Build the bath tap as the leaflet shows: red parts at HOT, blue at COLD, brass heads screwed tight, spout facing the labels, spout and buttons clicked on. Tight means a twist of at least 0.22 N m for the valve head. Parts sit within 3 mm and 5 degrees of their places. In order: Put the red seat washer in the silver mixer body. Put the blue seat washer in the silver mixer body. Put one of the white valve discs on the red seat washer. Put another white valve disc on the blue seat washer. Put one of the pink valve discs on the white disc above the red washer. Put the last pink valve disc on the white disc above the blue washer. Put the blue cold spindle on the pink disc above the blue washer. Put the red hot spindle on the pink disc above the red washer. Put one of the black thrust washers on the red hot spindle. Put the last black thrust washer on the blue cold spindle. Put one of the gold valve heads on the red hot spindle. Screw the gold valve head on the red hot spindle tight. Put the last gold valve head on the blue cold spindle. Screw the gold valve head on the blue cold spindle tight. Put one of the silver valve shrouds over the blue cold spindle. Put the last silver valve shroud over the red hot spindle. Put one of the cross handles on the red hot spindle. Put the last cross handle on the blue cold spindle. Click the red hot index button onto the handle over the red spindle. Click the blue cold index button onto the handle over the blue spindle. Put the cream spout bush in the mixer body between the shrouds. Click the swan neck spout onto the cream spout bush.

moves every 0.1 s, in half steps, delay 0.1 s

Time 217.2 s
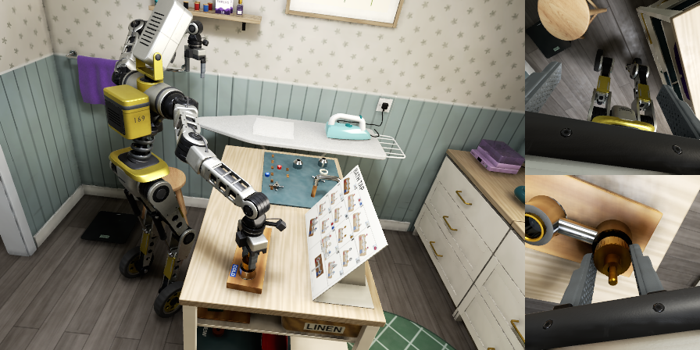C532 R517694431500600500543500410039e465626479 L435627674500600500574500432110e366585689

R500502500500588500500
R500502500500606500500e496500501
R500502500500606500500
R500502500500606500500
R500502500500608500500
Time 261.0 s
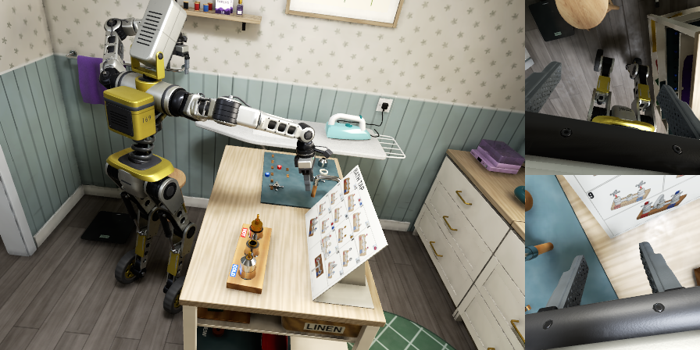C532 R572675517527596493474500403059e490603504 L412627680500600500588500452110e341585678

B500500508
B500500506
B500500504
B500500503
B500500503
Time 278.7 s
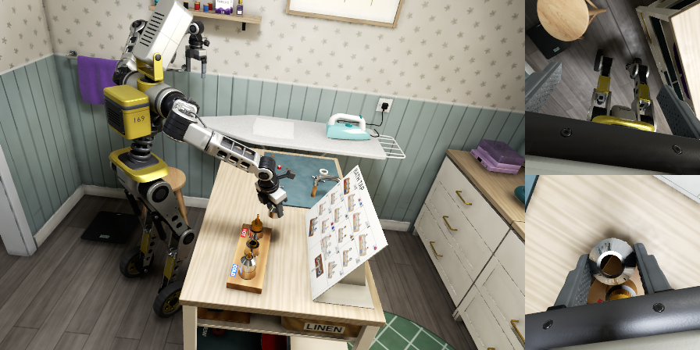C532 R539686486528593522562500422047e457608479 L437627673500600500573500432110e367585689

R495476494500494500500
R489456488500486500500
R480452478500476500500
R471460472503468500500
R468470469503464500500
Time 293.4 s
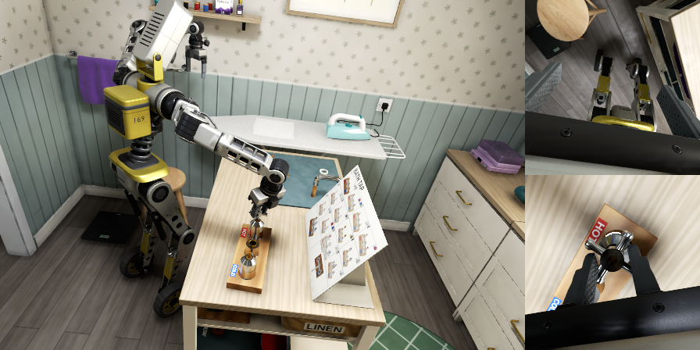C532 R523683476483596523580500560035e466609481 L437627673500600500573500432110e367585689

R500520500
R500516500
R500510500
R500506500
R500504500500500500510
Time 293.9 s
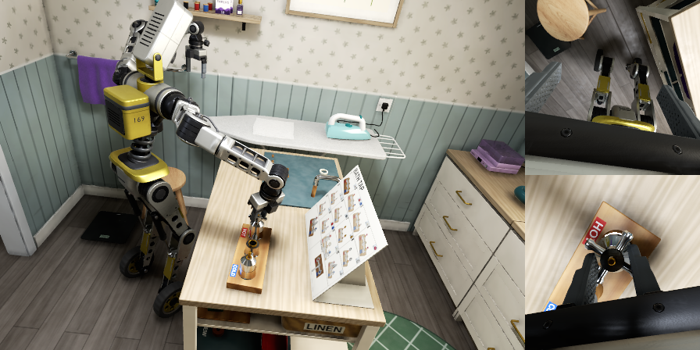C532 R523687476483596523580500560035e467611481 L437627673500600500573500432110e367585689

R500502500500500500504
hold
hold
hold
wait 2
R500478500
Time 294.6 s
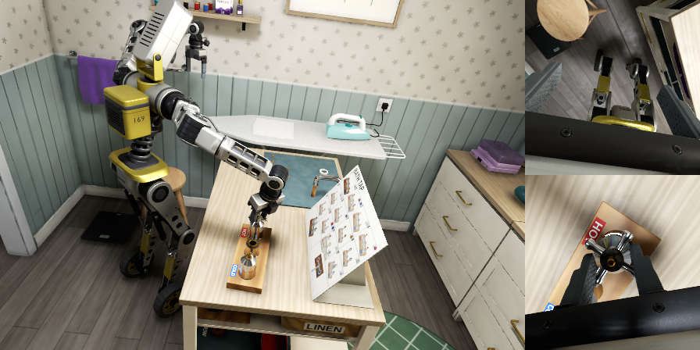C532 R523688476482596523580500560039e467611481 L437627673500600500573500432110e367585689

R500458503500502500500
R505450517499508499500
R512456536497516497500
R517472556496526498500e484484501
R520492569496534498500
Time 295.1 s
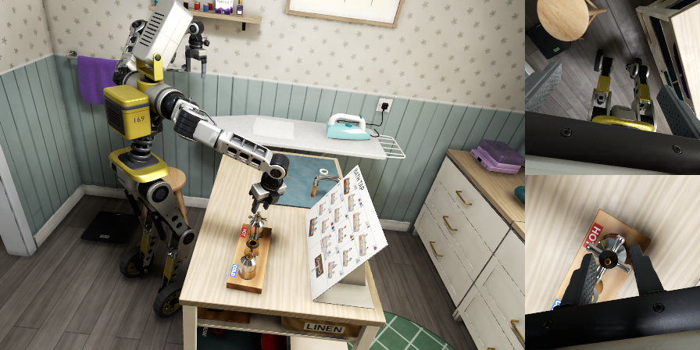C532 R524678480485596523583500555039e464606481 L437627673500600500573500432110e367585689

R522506573494538497500
R522510573494538497505
R522512573494538497500
R523516574493536498500
R522518573493536498500
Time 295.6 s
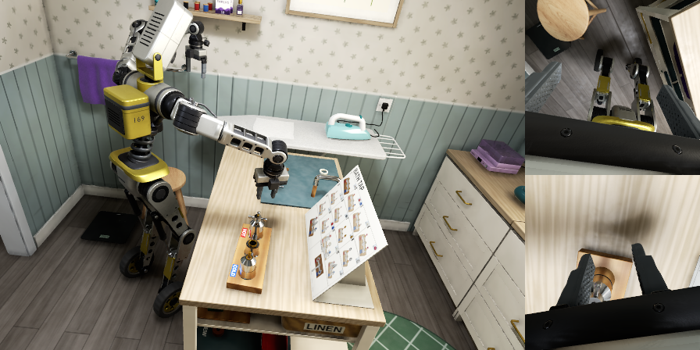C532 R530679501495598521598500522044e466602483 L437627673500600500573500432110e367585689

R522520573493538498500
R522520573493538498500
R520518574494538500500
R520518571494538500500
R520520571493536501500
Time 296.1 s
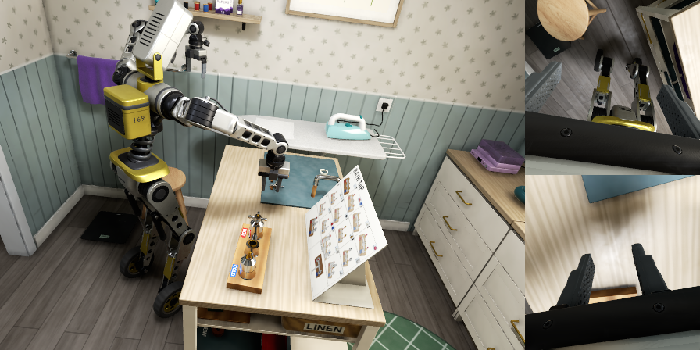C532 R536684520502599514599500488044e476599488 L437627673500600500573500432110e367585689

R520520571493536501500
R519518573494538503500
R519518573494538503500e553532522
R519520573494538503500e555548520
R520522571494538503500
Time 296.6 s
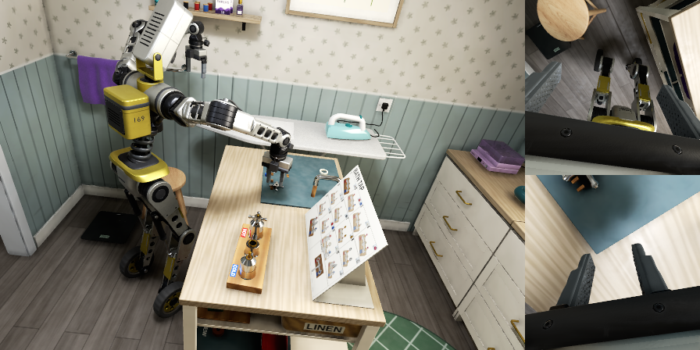C532 R541690540503600507589500455044e491606494 L437627673500600500573500432110e367585689

R519524570494538503500
R518528569493536504500
R516530564496532504500
R513528549497526503500
R509522533499518501500
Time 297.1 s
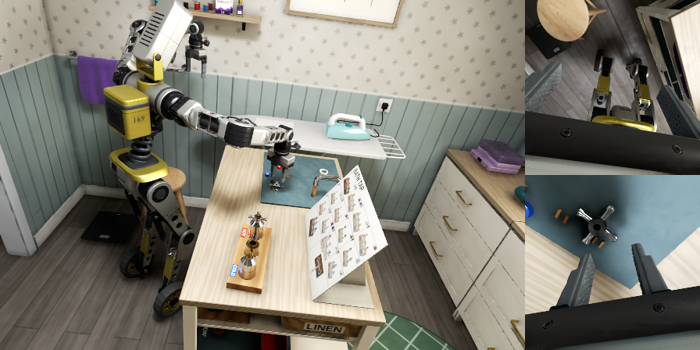C532 R546697558501600501571500429044e503625502 L437627673500600500573500432110e367585689

R505516520499510501500
R501514510
R501510504500502500500
R500506500
R500502500
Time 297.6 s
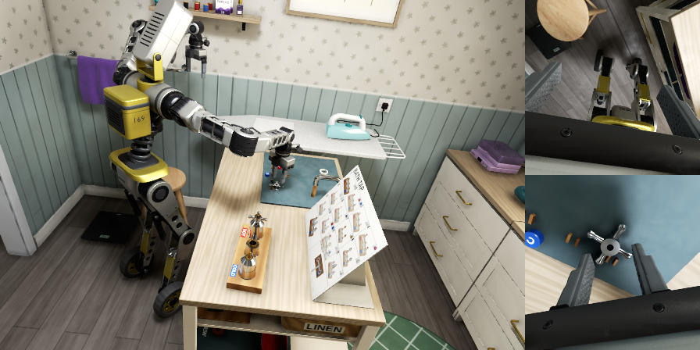C532 R547701561500600500566500424044e505630504 L437627673500600500573500432110e367585689

hold
hold
R496516501500494500500
R494534503500488500500
R494542503500490500500
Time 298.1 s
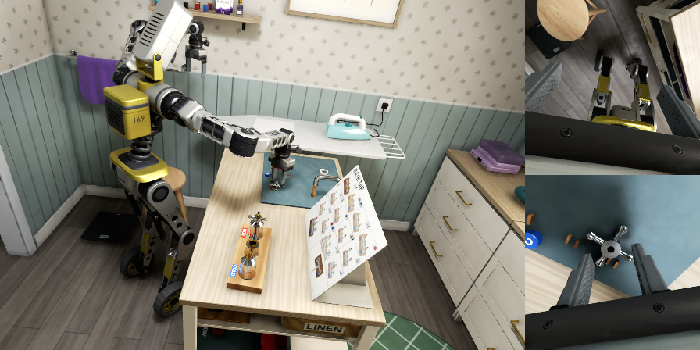C532 R546704562500600500569500427044e505631505 L437627673500600500573500432110e367585689

R499536501
R500526500
R501516499
R501508499
hold
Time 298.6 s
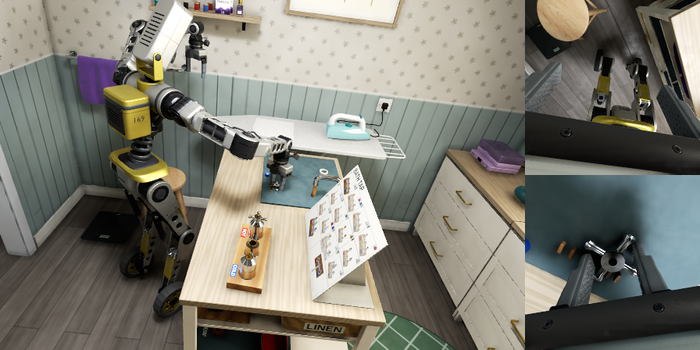C532 R546710562500600500570500428044e506633506 L437627673500600500573500432110e367585689

hold
R500500500500500500483
hold
hold
hold
R500500500500500500492
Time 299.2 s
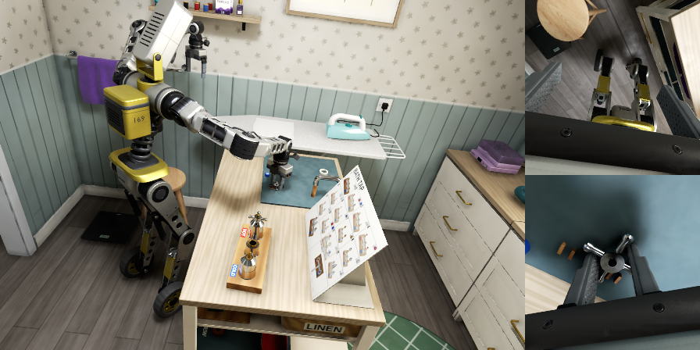C532 R546711562500600500570500428034e506633506 L437627673500600500573500432110e367585689

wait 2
R500474494
R498448483
R496432455
R491434426500502500500
R488444405
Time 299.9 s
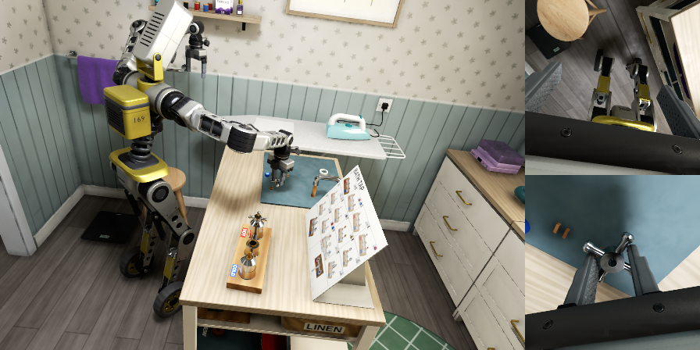C532 R545698552500600500570500428033e501620500 L437627673500600500573500432110e367585689

R486454398500502500500
R485462393500504500500e440422474
R484468392e439440475
R482472390499502501500e441452478
R482472390499504501500
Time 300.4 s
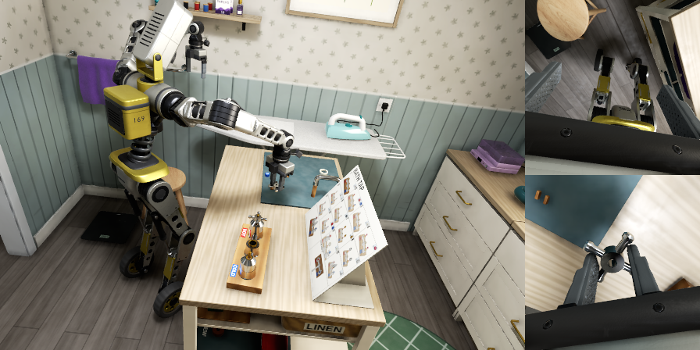C532 R541689527501600500568500427033e488602494 L437627673500600500573500432110e367585689

R481472392
R480472390500502500500
R477472390500504500500
R475472392
R474472393499502501500
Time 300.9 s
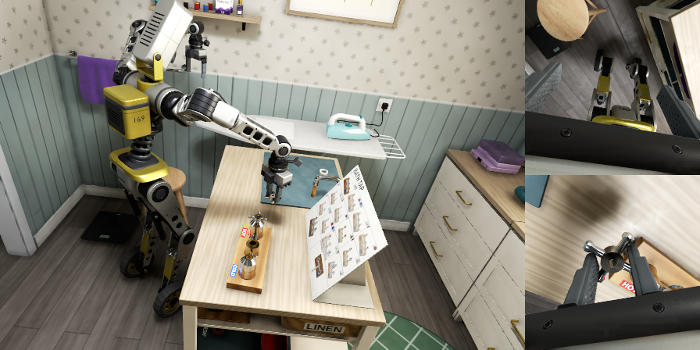C532 R535681495501600501565500424033e471593489 L437627673500600500573500432110e367585689

R472472394499502501500
R472474394500504500500e464508485
R471474393e467514485
R468472393499502501500e475514488
R467472394497504500500
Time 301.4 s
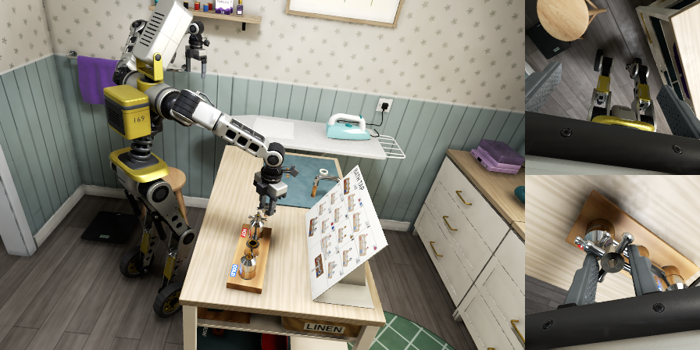C532 R527674466500600501564500423033e462595485 L437627673500600500573500432110e367585689

R465474396
R465478396500504500500
R464486394
R464500397499502501500
R469520414
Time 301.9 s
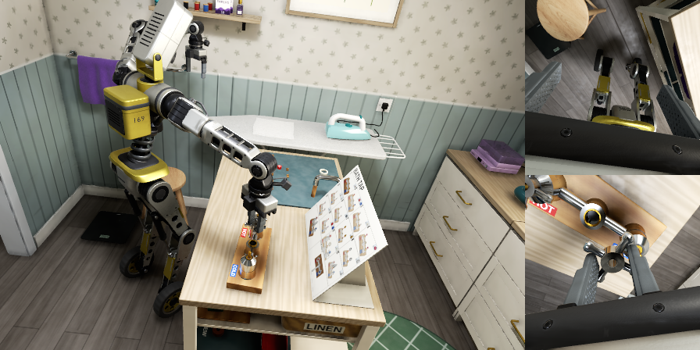C532 R518670438500600501561501421033e462603482 L437627673500600500573500432110e367585689

R478536438497502500500
R487536466
R495528486
R499520496
R501512499
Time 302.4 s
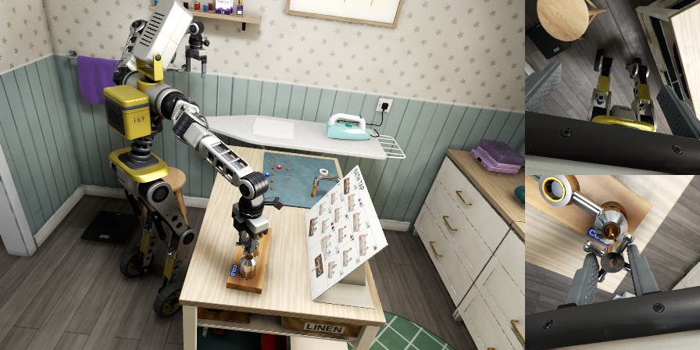C532 R514677429500600500561500420033e464610480 L437627673500600500573500432110e367585689

R501506499
R500502500
hold
R500500500
R500500500
hold
R501500501
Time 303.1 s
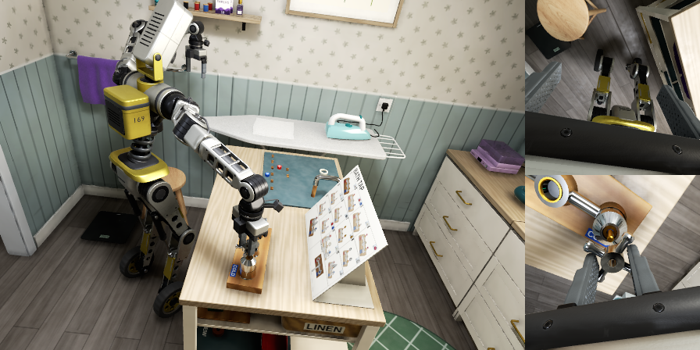C532 R514678429500600500561500420033e465611480 L437627673500600500573500432110e367585689

R510506507
R518512513
R515516510501500501500
R507514504
R501514501
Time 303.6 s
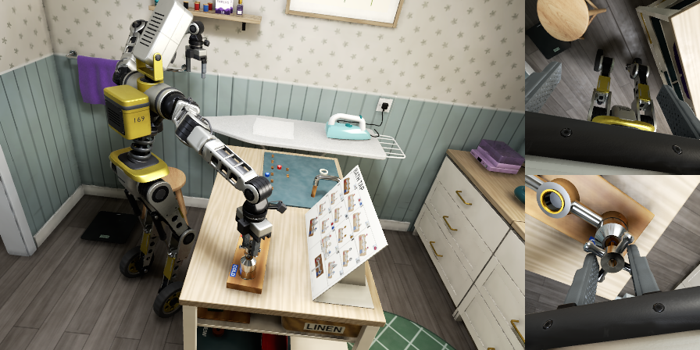C532 R517681431500600500560500420033e467612480 L437627673500600500573500432110e367585689

R500514500
R500518500
R500522500
R500520500
R500514500
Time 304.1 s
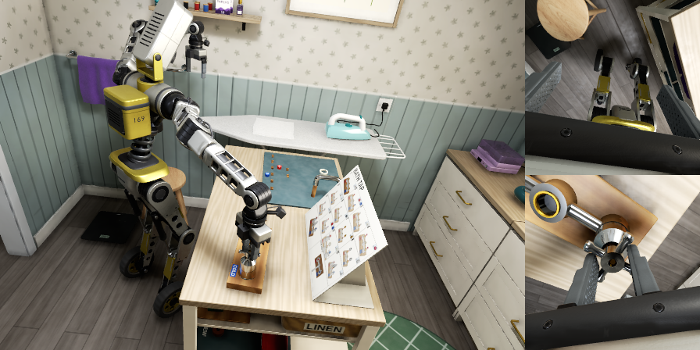C532 R517686431500600500560500420033e467614480 L437627673500600500573500432110e367585689

R500508500
R500506500500500500510
R500502500500500500506
hold
R500500500
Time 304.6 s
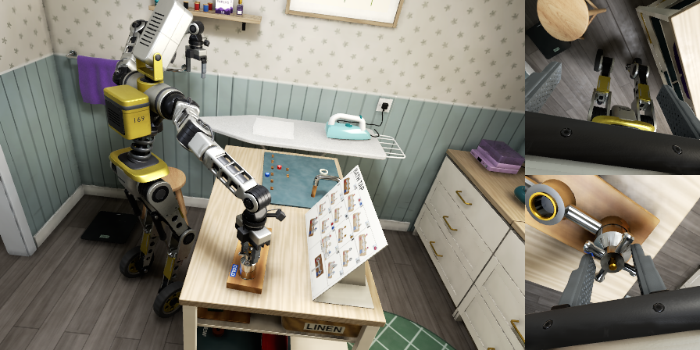C532 R517688431500600500560500420039e467616480 L437627673500600500573500432110e367585689

hold
hold
R500478500
R500454503
R504440521
R508442547
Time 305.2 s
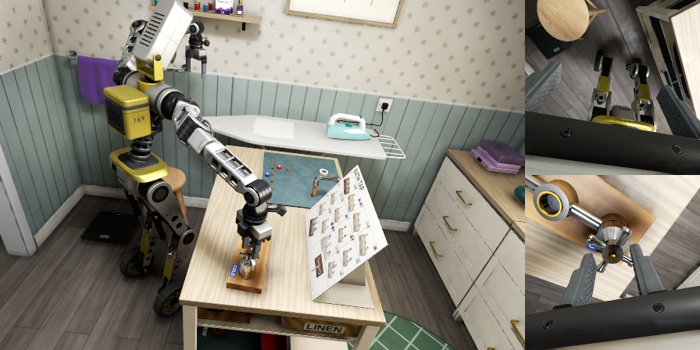C532 R518680433500600500560500420039e466610481 L437627673500600500573500432110e367585689

R516458576500498500500
R519480597500496500500e467450509
R522498608
R522506611501498499494
R522512611501496499500
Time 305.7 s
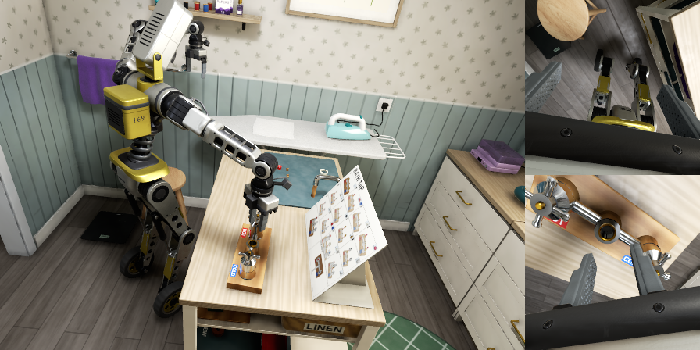C532 R523675458500600499562500422039e459597484 L437627673500600500573500432110e367585689

R522514611
R522516611501496501500
R520516610
R522516608
R522516608501496499500e532496511
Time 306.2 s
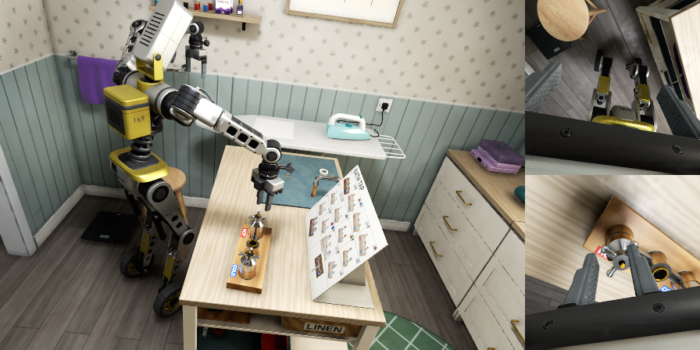C532 R528679487500600499564500423033e464591488 L437627673500600500573500432110e367585689

R522516611e536504510
R522514611501496499500e543504514
R523514610e552506517
R522516608501498501500e557514517
R520516610501496501500e560522518
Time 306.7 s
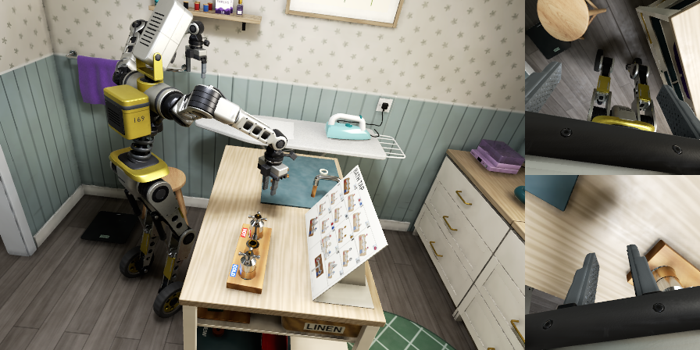C532 R534683517500600500567500425033e477593492 L437627673500600500573500431110e367585689

R520516610500496500500e562530519
R522514608
R522516608501498499500
R523516610501496499500
R522516611500496500500
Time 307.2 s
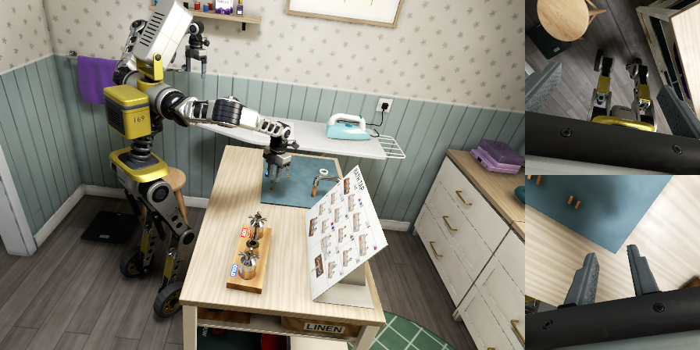C532 R539687543500600500569500427033e490601496 L437627673500600500573500432110e367585689

R522514608
R522514605501498499500
R522516605501496499500e549660564
R522518608e545646595
R520516612500496500500
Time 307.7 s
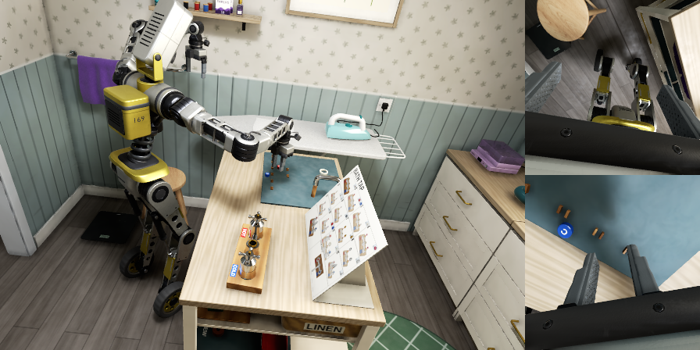C532 R546691574500600500571500429033e509642513 L437627673500600500573500431110e367585689

R519518611500496500500
R518522607500496500500
R519526600500496500500
R514526577
R510524551
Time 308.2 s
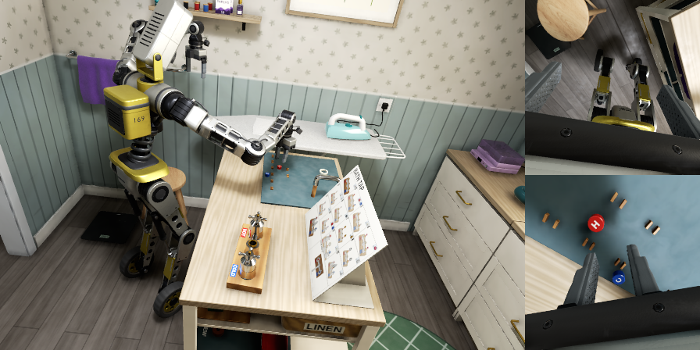C532 R550696599499600500573500431033e514655536 L437627673500600500573500432110e367585689

R505520526
R504516513501498499500
R503512503
R501508501
hold
